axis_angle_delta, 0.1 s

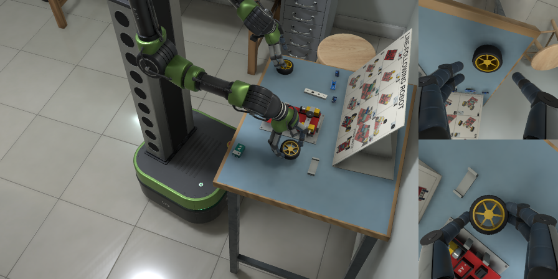R 555 -147 857, 31 -9 -95, -55 -83 -10, 56, tips 0 -36 144, 12 36 146, -12 36 147. L 336 212 867, 38 14 -91, -35 94 0, 83, tips 0 51 146, 12 -49 147, -12 -49 147. Base. Camera 863 -981 2059, -36 48 -80, 83 55 -5

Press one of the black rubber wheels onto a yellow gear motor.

right position: 0.6 1.1 1.3; rotation: 0.73 0.56 -0.39 17.8; gripper: 4.1; thumb: 0.0 3.7 -1.4; index: 0.0 -3.3 -1.0; middle: 0.0 -3.3 -1.0
left position: 0.0 0.0 0.0; gripper: 8.3; thumb: 0.0 0.0 0.0; index: 0.0 0.0 0.1; middle: 0.0 0.0 0.0
base: 0.0 0.0 0.0
